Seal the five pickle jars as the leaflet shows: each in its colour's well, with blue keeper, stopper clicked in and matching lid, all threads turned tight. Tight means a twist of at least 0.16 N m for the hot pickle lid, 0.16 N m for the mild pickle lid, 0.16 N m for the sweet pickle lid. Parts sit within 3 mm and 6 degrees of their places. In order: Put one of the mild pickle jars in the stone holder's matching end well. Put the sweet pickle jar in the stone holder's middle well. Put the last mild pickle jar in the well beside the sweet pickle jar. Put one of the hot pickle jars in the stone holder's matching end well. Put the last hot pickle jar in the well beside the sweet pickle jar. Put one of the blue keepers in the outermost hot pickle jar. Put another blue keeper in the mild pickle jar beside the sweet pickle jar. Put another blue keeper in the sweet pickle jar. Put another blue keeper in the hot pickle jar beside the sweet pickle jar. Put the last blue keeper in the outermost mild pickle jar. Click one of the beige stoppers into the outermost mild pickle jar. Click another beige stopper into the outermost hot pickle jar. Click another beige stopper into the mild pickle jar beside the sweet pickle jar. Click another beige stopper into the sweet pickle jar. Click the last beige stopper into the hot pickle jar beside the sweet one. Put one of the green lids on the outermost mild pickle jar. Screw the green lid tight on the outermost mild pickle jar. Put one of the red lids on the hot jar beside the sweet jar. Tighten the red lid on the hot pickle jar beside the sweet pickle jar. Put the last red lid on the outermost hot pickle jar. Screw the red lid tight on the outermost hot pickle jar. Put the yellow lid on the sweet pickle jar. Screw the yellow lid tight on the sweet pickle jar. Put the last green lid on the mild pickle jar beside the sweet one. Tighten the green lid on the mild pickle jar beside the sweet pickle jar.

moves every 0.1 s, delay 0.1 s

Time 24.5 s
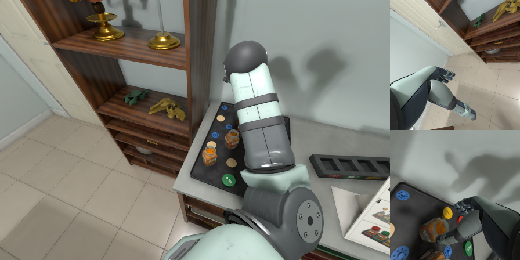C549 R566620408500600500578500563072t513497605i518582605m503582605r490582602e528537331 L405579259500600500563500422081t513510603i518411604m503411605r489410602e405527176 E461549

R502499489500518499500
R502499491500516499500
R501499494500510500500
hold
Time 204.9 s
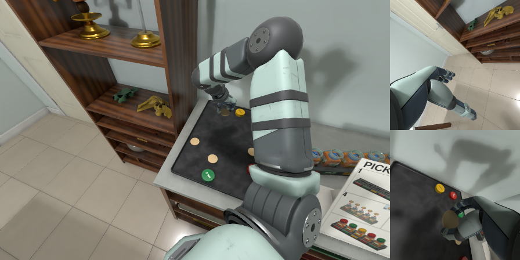C549 R536615382500600501588500547042t513512604i520566605m505567605r492535549e537526324 L405579259500600501563500422081t513510603i518411604m503411605r489410602e405527176 E461549

hold
hold
hold
hold
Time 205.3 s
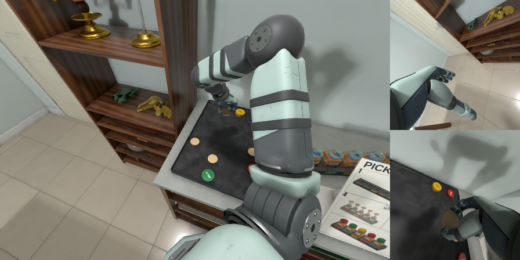C549 R537614381501600500590500544042t513512604i520566605m505567605r492535549e537525323 L405579259500600500563500422081t513510603i518411604m503411605r489410602e405527176 E461549

hold
R501500499
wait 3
B500500497
B498498487
B496497473
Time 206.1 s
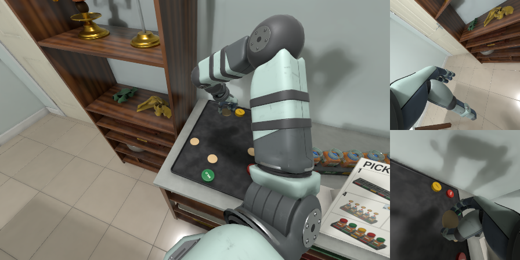C549 R537614381501600500590500545042t513512604i520566605m505567605r492535549e536525324 L405579259500600501563500422081t513510603i518411604m503411605r489410602e406527176 E461549

B494495458
B493494446
B491492436
B490492428
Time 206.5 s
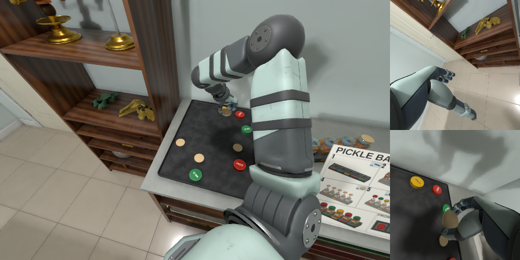C549 R537614381501600500590500544042t513512604i520566605m505567605r492535549e534525324 L405579259500600501563500422081t513510603i518411604m503411605r489410602e406527173 E461549

B489492424
B489492423
B489491425
B490492429
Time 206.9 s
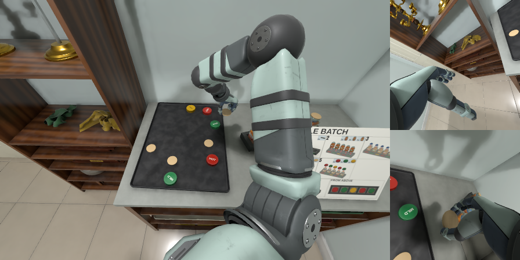C549 R537614381500600500590500544042t513512604i520566605m505567605r492535549e533525324 L405579259500600500563500422081t513510603i518411604m503411605r489410602e406527173 E461549

B492493438
B493494447
B495495460
B496497474
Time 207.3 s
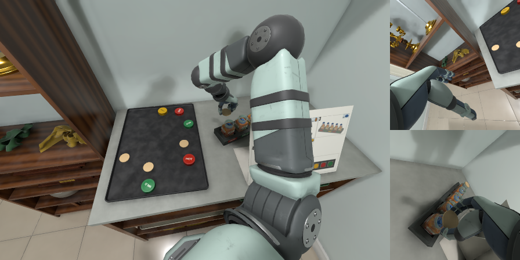C549 R537614381500600500590500545042t513512604i520566605m505567605r492535549e534525324 L405579259500600500563500422081t513510603i518411604m503411605r489410602e405527174 E461549

B498499489
hold
hold
hold
